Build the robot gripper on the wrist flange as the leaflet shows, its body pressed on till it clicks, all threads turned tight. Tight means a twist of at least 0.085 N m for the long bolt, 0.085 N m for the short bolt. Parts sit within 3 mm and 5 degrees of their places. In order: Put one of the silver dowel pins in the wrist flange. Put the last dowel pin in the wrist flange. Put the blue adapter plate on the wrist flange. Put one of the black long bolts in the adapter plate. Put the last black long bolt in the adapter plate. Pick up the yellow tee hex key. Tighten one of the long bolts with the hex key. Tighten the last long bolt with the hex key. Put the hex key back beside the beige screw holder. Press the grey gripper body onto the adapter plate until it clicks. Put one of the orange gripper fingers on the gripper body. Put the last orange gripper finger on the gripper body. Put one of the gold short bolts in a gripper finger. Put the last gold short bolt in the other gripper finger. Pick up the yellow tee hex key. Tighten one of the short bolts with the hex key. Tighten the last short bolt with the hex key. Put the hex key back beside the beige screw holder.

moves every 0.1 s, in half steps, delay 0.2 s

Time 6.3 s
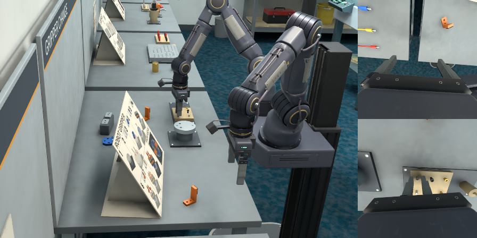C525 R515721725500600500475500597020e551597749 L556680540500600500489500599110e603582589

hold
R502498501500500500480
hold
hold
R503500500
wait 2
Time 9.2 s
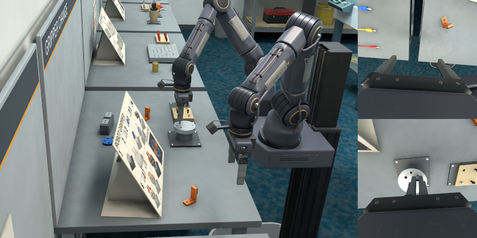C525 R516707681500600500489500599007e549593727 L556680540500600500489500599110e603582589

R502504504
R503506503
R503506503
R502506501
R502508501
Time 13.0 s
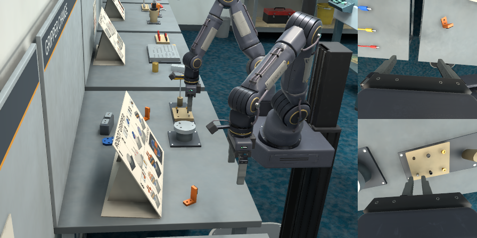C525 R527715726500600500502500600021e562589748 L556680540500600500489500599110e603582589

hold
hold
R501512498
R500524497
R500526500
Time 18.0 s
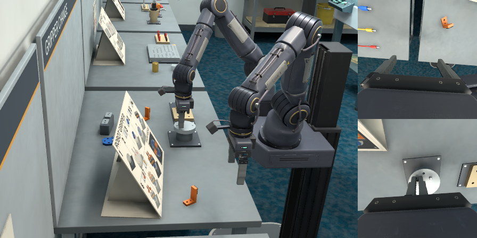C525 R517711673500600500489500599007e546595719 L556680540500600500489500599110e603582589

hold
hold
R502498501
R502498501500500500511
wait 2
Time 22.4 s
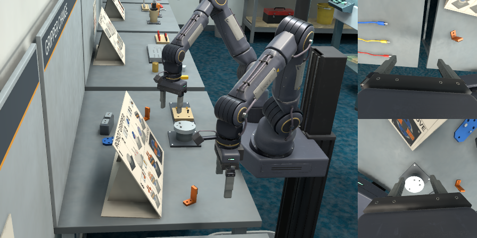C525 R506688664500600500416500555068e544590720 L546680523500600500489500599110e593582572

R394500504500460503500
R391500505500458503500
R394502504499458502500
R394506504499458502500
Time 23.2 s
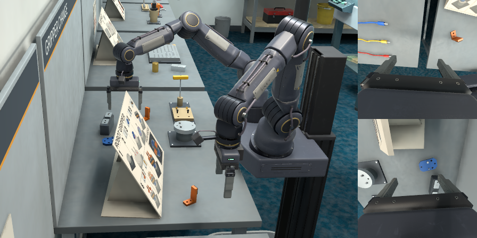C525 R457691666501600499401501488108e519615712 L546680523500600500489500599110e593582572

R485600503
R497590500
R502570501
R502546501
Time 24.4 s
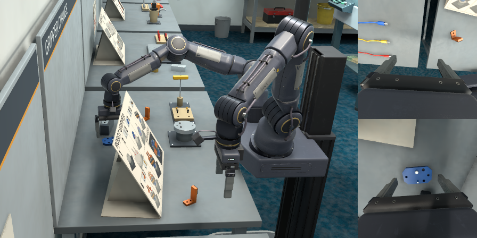C525 R447722666500600500403500475108e509637706 L546680523500600500489500599110e593582572

R503518500
hold
R503502503
hold
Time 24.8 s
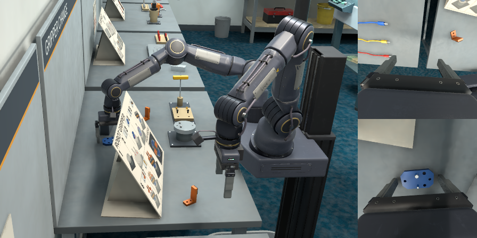C525 R447728666500600500403500475108e508640706 L546680523500600500489500599110e593582572

R502498501500500500460
R502498501500500500460
R502498501500500500460
hold
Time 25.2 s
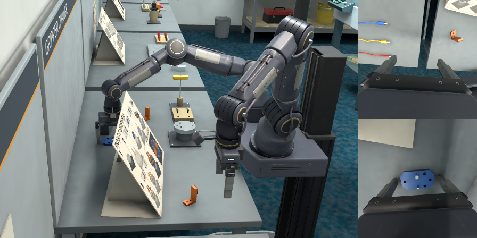C525 R447728666500600500403500475108e508640706 L546680523500600500489500599110e593582572

R502498501499500502460
R502498501499498502460
R502500501500500500490
R502500501500500500490
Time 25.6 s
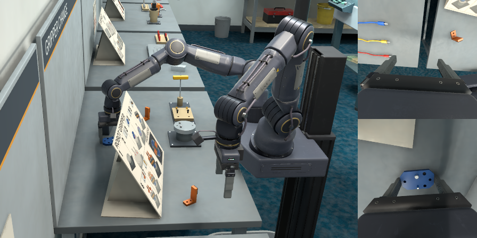C525 R447728666500600500403500475086e508640706 L546680523500600500489500599110e593582572

R502500501500500500490
hold
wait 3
R503484503
R503468503
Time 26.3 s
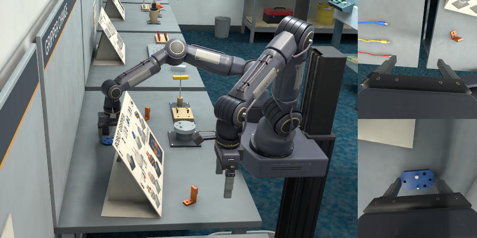C525 R447728666500600500403500475086e508640706 L546680523500600500489500599110e593582572

R506446502
R516438503
R533466510
R546502513
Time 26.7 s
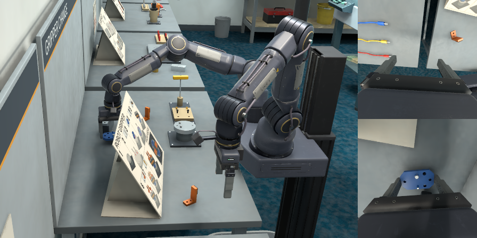C525 R448720666500600500403500474086e509636707 L546680523500600500489500599110e593582572

R541516514e508486531
R529512509
R516506506
hold
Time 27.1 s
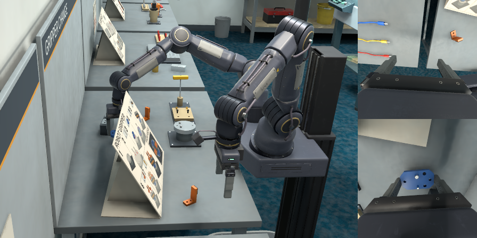C525 R456720668500600500403500475086e512629712 L546680523500600500489500599110e593582572

hold
hold
B496501500
B484503500
B469507500
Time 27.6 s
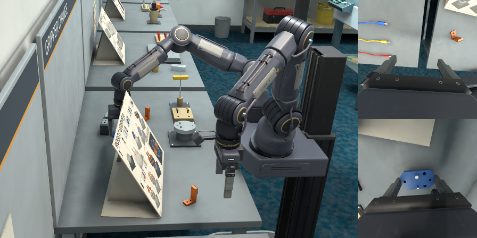C525 R457721668500600500403500475086e512629714 L546680523500600500489500599110e593581572

B456509500
B450510500
B452510500
B461509500
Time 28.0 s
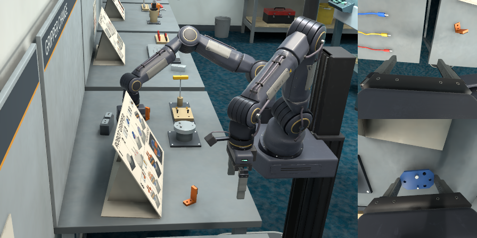C525 R469721667500600500403500475086e525628713 L558680522500600500489500599110e605581571

B475505500
hold
hold
hold
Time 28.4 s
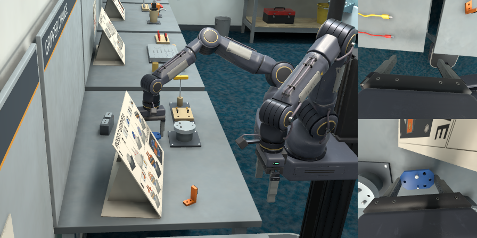C525 R487720665500600500403500475086e541629711 L576680520500600500489500599110e622582569

hold
hold
hold
hold
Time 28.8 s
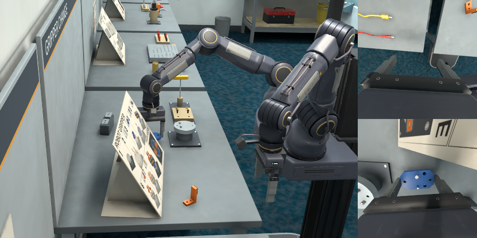C525 R486721666500600500403500475086e541629711 L575680520500600500489500599110e622582569

hold
hold
hold
R503478503
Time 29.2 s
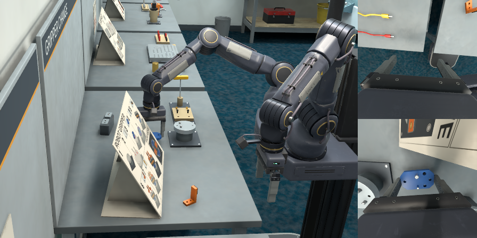C525 R486721666500600500403500474086e542629711 L575680520500600500489500599110e622581569

R507458504
R525438508500502500500
R547430516500506500500
R570440523500508500500
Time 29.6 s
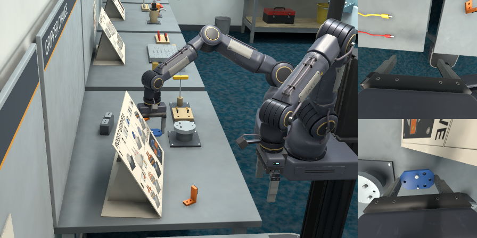C525 R487715666500600500403500475086e543626711 L575680520500600500489500599110e622581569

R588460530500510500500
R598472533498512499500
R598480533500512497500
R590494530500510497500
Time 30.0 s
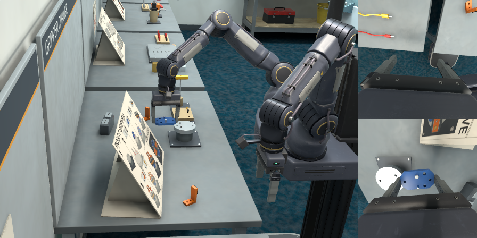C525 R503704671499600500402499481086e552611719 L575680520500600500489500599110e622581569

R579508525500508500500
R547520516500506500500
R519526508e494510508
R504518501
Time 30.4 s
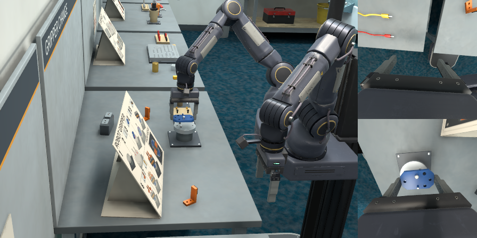C525 R519703677500600500401500488086e563601725 L575680520500600500489500599110e622582569

hold
hold
hold
R502500501
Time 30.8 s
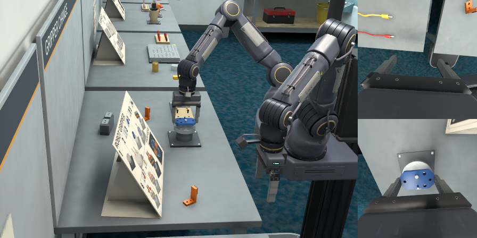C525 R521707677500600500401500489086e562602726 L575680520500600500489500599110e622582569

R500502503
R500504503
R502506504
R503506503
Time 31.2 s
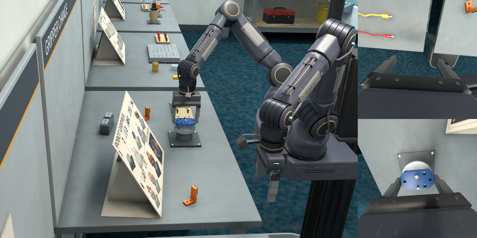C525 R521708677500600500401500489086e562602726 L575680520500600500489500599110e622582569

R502506501
R502508501
R502508501
R503508500
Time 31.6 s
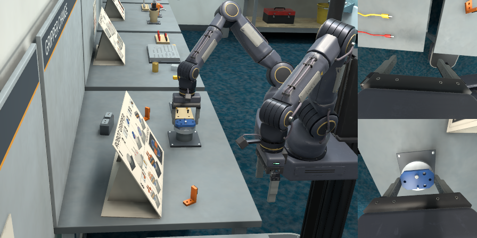C525 R521709678500600500401500489086e561603726 L575680520500600500489500599110e622582569

R502506501
R502506501
hold
hold
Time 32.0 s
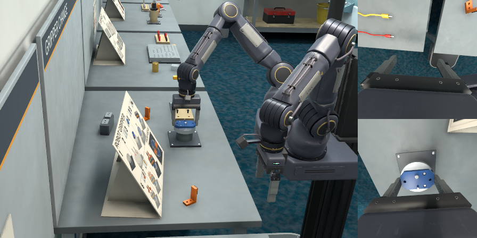C525 R521711678500600500401500489086e560604726 L575680520500600500489500599110e622581569

R502498501
R502498501500500500511
hold
hold
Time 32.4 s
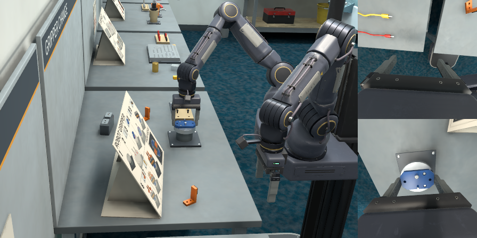C525 R521711678500600500401500489086e560604726 L575680520500600500489500599110e622582569

hold
hold
hold
hold
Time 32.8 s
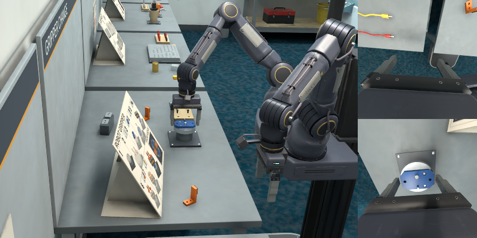C525 R521711678500600500401500489097e560604726 L575680520500600500489500599110e622582569

hold
R502482501
R502462504500504500500
R500450521500520500500
R498452546500538500460
R493478573500558500460
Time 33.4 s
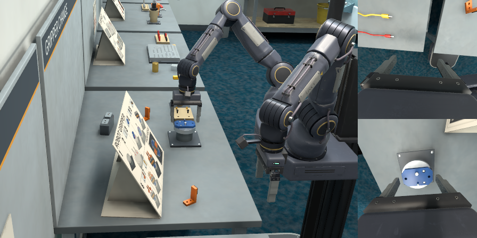C525 R521705678500600500400500492097e562602726 L575680520500600500489500599110e622582569

R490506592500576500460
R488520600500584500500
R490520599500584500460
R488520600500586500460
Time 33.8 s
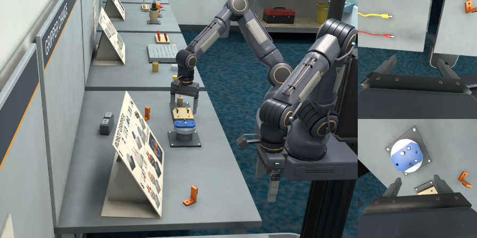C525 R519702695500600500408500539080e570597731 L575680520500600500489500599110e622582569

R490520602500586500464
R490520599502584501500
R489520596502580501500
R492526590500576500500
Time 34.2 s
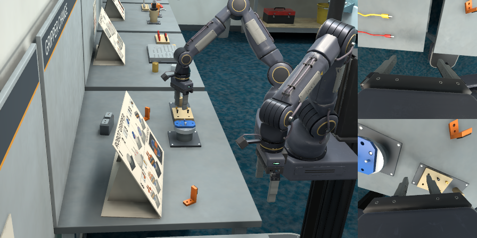C525 R516707716501600500450500586041e572597735 L575680520500600500489500599110e622582569

R493530573500562500500
R495532546502540501500e486520517
R499528520502516501500e487518512
R500516506e492510504
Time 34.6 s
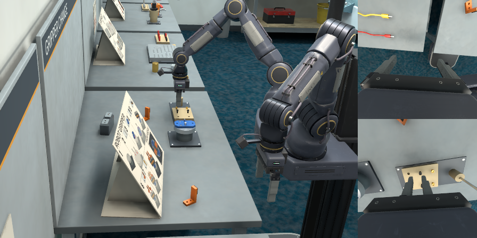C525 R514713734500600500499500600022e571600738 L575680520500600500489500599110e622582569

R502504501499500502500
hold
R503498500500500500500
R501502498
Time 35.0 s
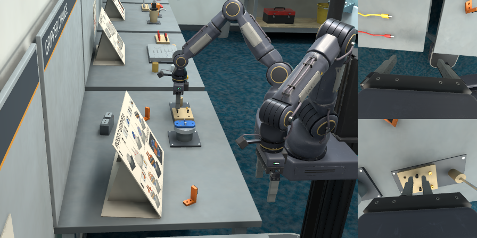C525 R514716735500600500503500600022e570602740 L575680520500600500489500599110e622581569

R501512498
R501520498
R503522500
R503518500
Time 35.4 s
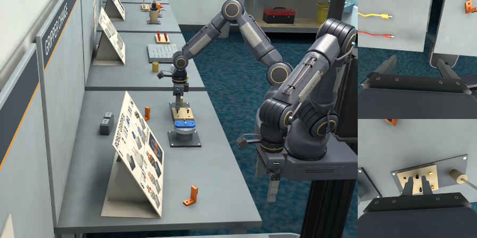C525 R514718735500600500503500600022e569603740 L575680520500600500489500599110e622581569

R503512500
hold
hold
R502498501500500500478
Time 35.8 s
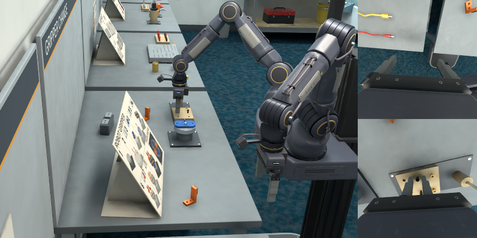C525 R514722734500600500503500600022e567605740 L575680520500600500489500599110e622581569

hold
hold
hold
hold
hold
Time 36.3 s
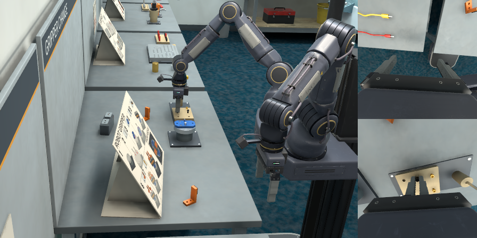C525 R514722734500600500503500600009e567605740 L575680520500600500489500599110e622581569

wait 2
R502480501
R501460496
R501446474500498500500
R502442452500496500500
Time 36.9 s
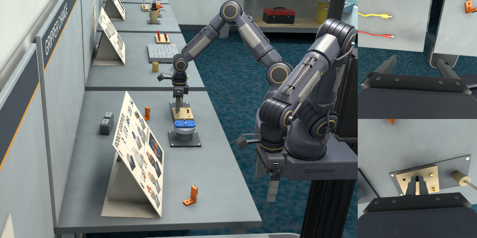C525 R514719735500600500503500600008e567604740 L575680520500600500489500599110e622581569

R501450425500494500500
R501468409500494500500
R499474402500494500500
R499474399500492500500
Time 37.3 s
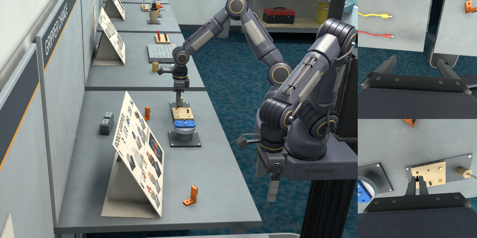C525 R514708722500600500500500600008e571598735 L575680520500600500489500599110e622581569

R500474401500492500500
R501476403500494500500
R502474402500494500500
R501476403498494499500
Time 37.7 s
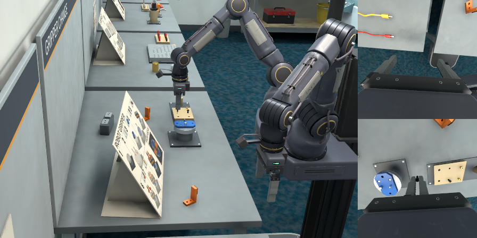C525 R514703701500600501494499600008e570595727 L575680520500600500489500599110e622581569

R500488411497494500500
R500502426499494502500
R501518456
R501524483
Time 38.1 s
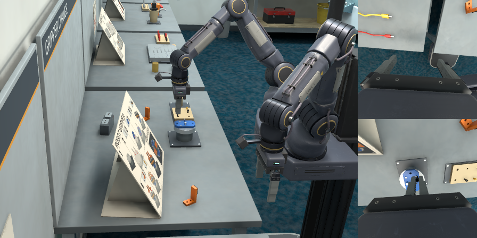C525 R514700680500600500490500599008e567595717 L575680520500600500489500599110e622581569

R502516501
R502506504
hold
hold
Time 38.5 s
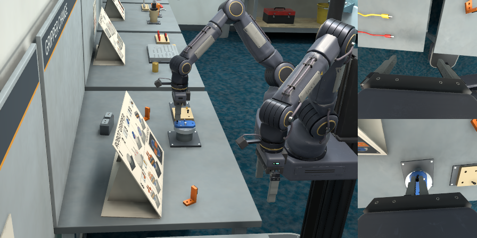C525 R513703676500600500489500599008e564597714 L575680520500600500489500599110e622581569

hold
R502502501
R502504504
R502506504
R502508501
R502508501
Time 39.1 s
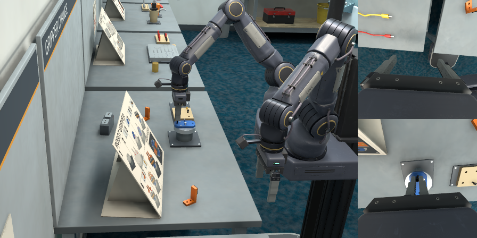C525 R513704677500600500489500599008e563597714 L575680520500600500489500599110e622581569

R502508501
R502508501
R502508501
R502508501
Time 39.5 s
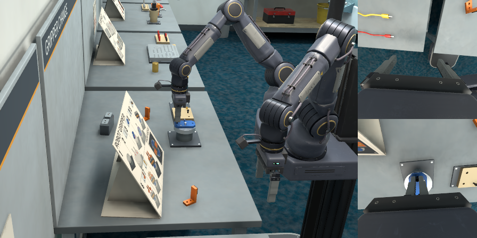C525 R513706677500600500489500599008e562598713 L575680520500600500489500599110e622581569

R503510503
R503508503
R502506501
hold
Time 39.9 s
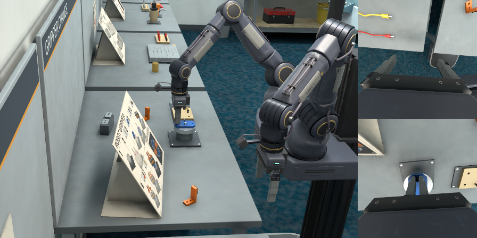C525 R513708677500600500489500599009e561599713 L575680520500600500489500599110e622581569

hold
R502498501
R502498501500500500511
hold
hold
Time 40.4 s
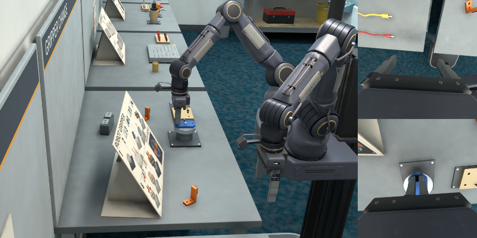C525 R513708677500600500489500599008e561599713 L575680520500600500489500599110e622581569

hold
hold
hold
R503478503
R503456505
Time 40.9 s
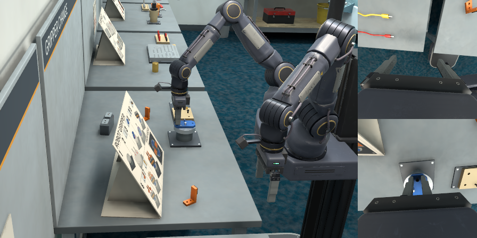C525 R513708677500600500489500599019e561599713 L575680520500600500489500599110e622581569

R508440525
R511438549500502500503
R517466575498506499500
R522502595500508500500
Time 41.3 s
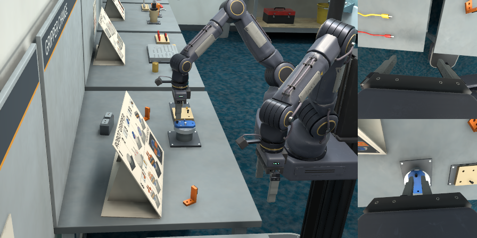C525 R514700679500600500489500599019e566595715 L575680520500600500489500599110e622581569

R524524604500508500500
R524530602500506500500
R525532603500506500500
R524532602500506500500
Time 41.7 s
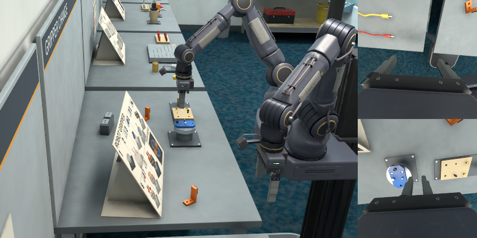C525 R517697694500600500493500600022e574591724 L575680520500600500489500599110e622581569

R524532602500508500500
R524532599500508500500
R523534593501506498500
R519538579501504498500
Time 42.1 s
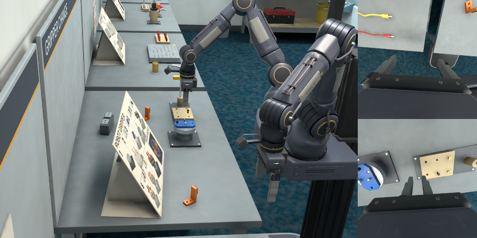C525 R522705717500600500498500600022e578592733 L575680520500600500489500599110e622581569

R513538550
R506532521502502501500
R503520505
hold
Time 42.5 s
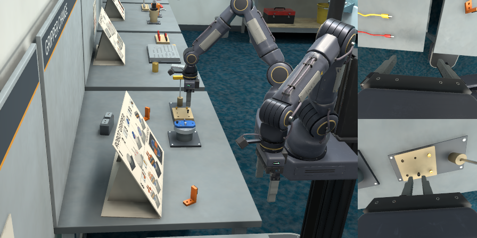C525 R526714735501600500502500600022e577596739 L575680520500600500489500599110e622581569

hold
hold
R501510498
R501522498
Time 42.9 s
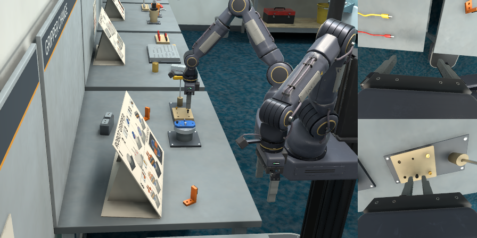C525 R526716736500600500503500600022e576597739 L575680520500600500489500599110e622581569

R500526500
R502520501
hold
R502502501
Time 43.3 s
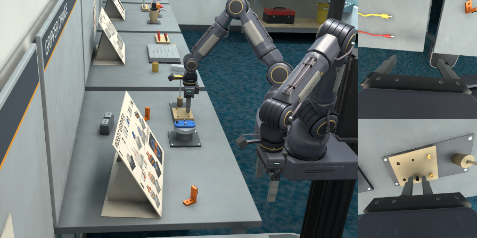C525 R526721736500600500503500600022e573599739 L575680520500600500489500599110e622581569

hold
R502498501499500502478
R503498500
hold
hold
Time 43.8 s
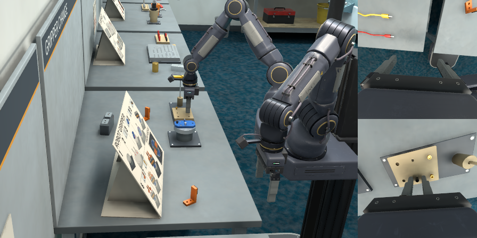C525 R526721736500600500503500600022e572600739 L575680520500600500489500599110e622581569

hold
hold
hold
hold
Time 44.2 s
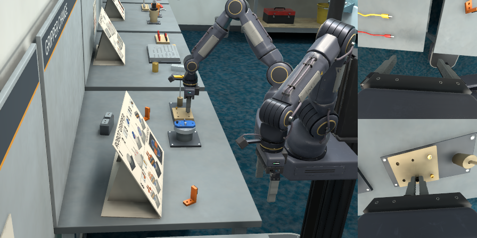C525 R526721736500600500503500600009e573599739 L575680520500600500489500599110e622581569

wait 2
R502480501
R501460496
R502446476500498500500
R505442451501496498500
R505452426500494500500e519476477
